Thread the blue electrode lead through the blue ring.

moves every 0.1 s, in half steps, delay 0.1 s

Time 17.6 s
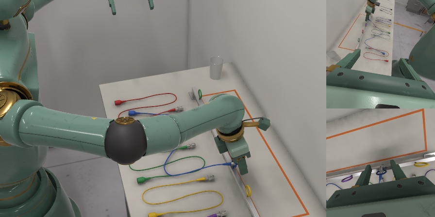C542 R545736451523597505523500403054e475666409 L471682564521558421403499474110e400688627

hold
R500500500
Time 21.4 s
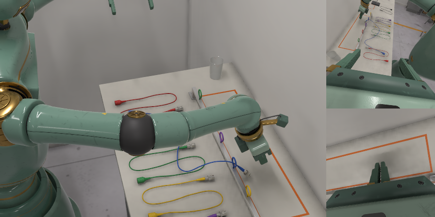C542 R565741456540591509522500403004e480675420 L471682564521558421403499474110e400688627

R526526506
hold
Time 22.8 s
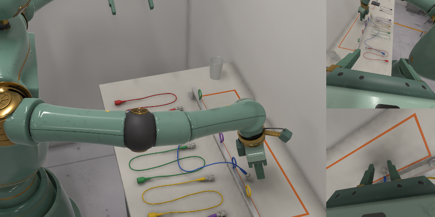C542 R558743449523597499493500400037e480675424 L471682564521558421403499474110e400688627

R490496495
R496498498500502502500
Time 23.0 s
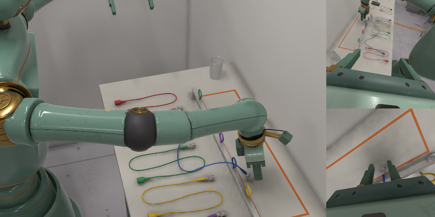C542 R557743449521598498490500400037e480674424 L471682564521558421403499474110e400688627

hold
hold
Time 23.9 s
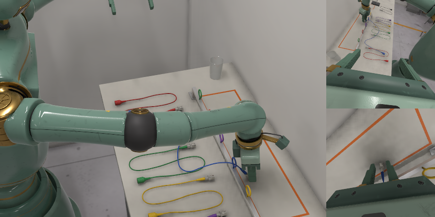C542 R553747449514599498484500401030e480676424 L471682564521558421403499474110e400688627

R496504500
hold
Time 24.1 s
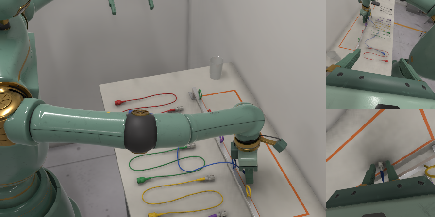C542 R553748449514599498484500401030e480676423 L471682564521558421403499474110e400688627

hold
R500498500500500500477
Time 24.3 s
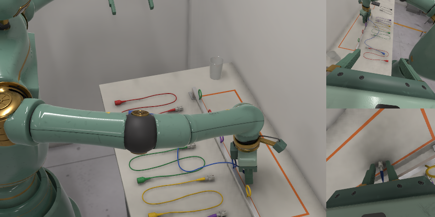C542 R552748449514599498484500401030e480676423 L471682564521558421403499474110e400688627

hold
hold
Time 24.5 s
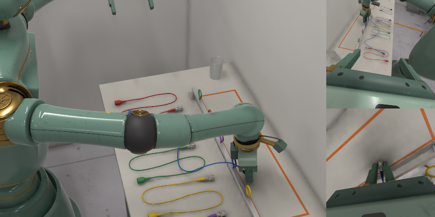C542 R553748449514599498484500401013e480676424 L471682564521558421403499474110e400688627

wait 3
R504494502500498496500
R512490505501492492500
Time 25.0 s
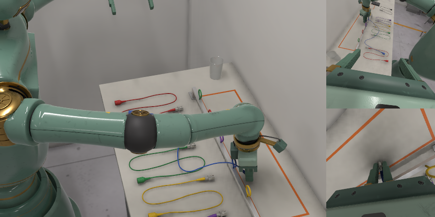C542 R553748449514599498484500401013e480676423 L471682564521558421403499474110e400688627

R523488508499486486500
R533490513500482480500
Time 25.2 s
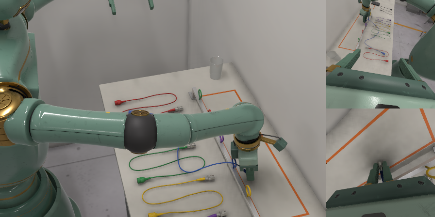C542 R554747450518598499488501401013e480676423 L471682564521558421403499474110e400688627

R537492515502478476500
R539496517502476474500
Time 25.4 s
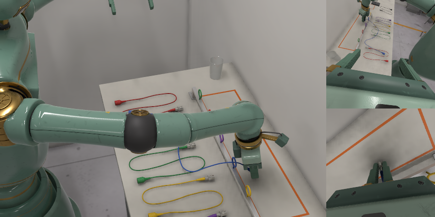C542 R558746451525597500495501400013e480676423 L471682564521558421403499474110e400688627

R539498515502476474500
R535502515500478478500
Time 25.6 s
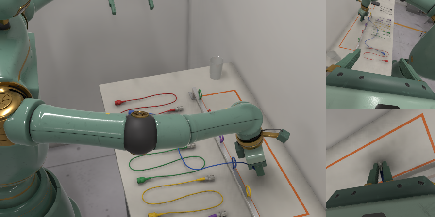C542 R563746453534594503504501400013e480677423 L471682564521558421403499474110e400688627

R529506512499482482500
R523508510501486484500
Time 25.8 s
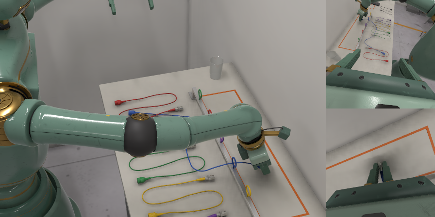C542 R566746455540591505512501401013e480679423 L471682564521558421403499474110e400688627

R514508505501492488500
R508506503500496494500
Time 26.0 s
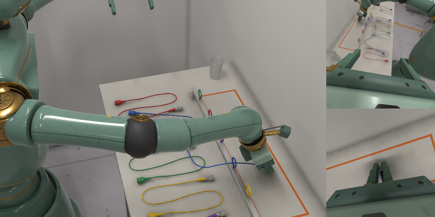C542 R568748455545589507516500401013e480680423 L471682564521558421403499474110e400688627

R504502502500498498500
hold
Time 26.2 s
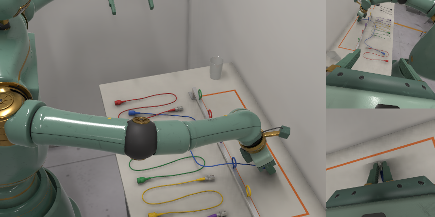C542 R569748456546588508517500402013e480681423 L471682564521558421403499474110e400688627

hold
R498498498
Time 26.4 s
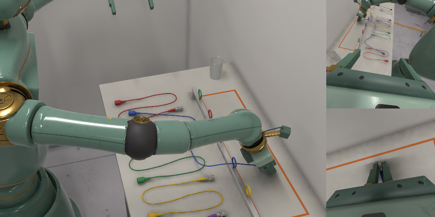C542 R569748456546588508517500402013e480681423 L471682564521558421403499474110e400688627

R498498498500500500517
hold
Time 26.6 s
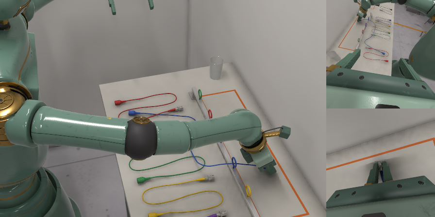C542 R569748456546588508517500402030e480681423 L471682564521558421403499474110e400688627

hold
hold
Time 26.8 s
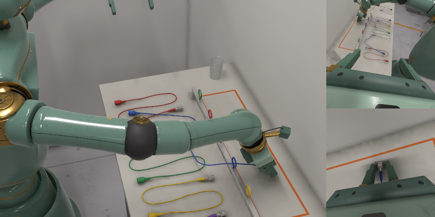C542 R569748456546588508518500402030e480681423 L471682564521558421403499474110e400688627

R498496500
R496486500
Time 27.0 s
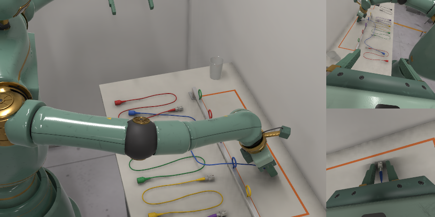C542 R569748456546588508517500402030e480681423 L471682564521558421403499474110e400688627

R494468498500500498503
R486442497500498496500
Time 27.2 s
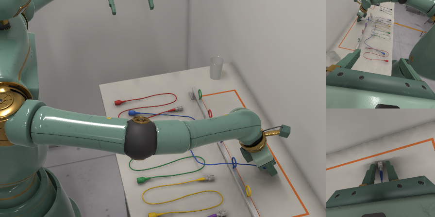C542 R569745455547588508517500402033e480679421 L471682564521558421403499474110e400688627

R474420494503498492507
R459410489503496488500
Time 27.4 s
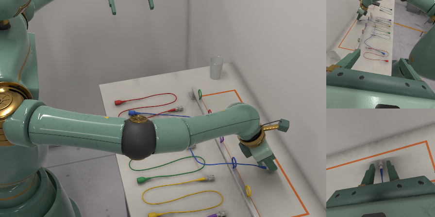C542 R566737455549587509518500402040e479673416 L471682564521557421403499474110e400688627

R447410486503496482507
R441410485506494480500
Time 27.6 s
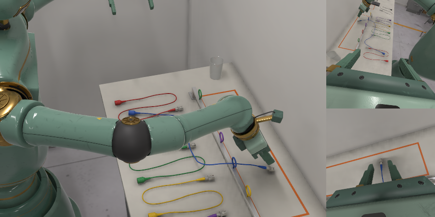C542 R561728454554583510520499402047e475667407 L471682564521557421403499474110e400688627

R443414487506494480503
R455432490505496484500e462472445
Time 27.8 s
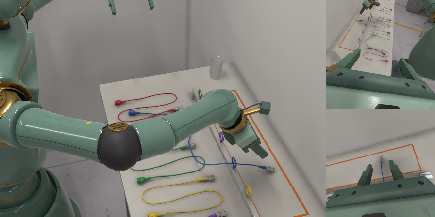C542 R555719452560579513522500402050e470663398 L471682564521557421403499474110e400689627

R470456494503498490500e473478466
R484478497500498496500
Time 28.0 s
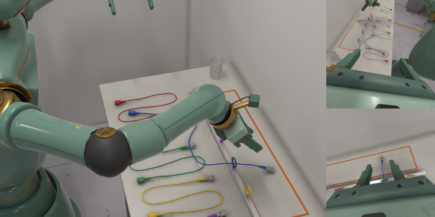C542 R552714452563576515522500403050e466660394 L471682564521557421403499474110e401689627

hold
hold
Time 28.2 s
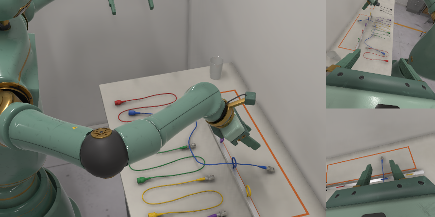C542 R551713451564576515523500403050e466660393 L471682564521558421403499474110e401689627

hold
hold
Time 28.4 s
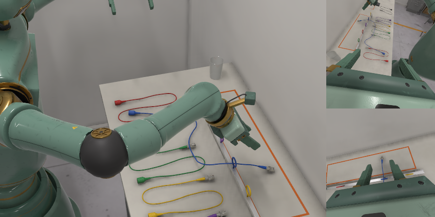C542 R551713451564576515523500403050e466660393 L471682564521558421403499474110e401689627

hold
hold
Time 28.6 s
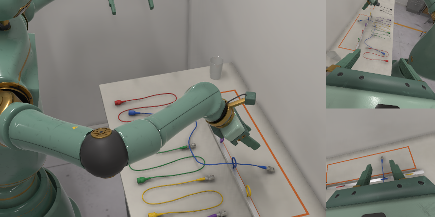C542 R551713451564576515523500403050e466660393 L471682564521558421403499474110e401689627

hold
hold
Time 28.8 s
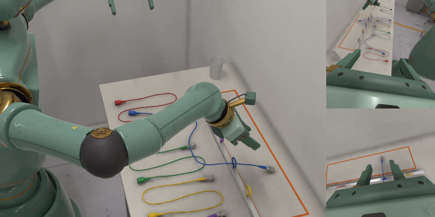C542 R551713451564576515523500403050e466660393 L471682564521558421403499474110e401689627

hold
hold
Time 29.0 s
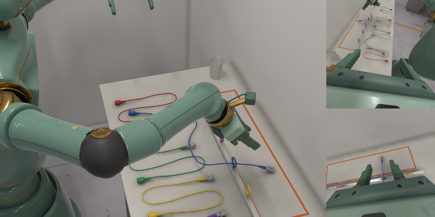C542 R551713451564576515523500403050e466660393 L471682564521558421403499474110e401689627

done
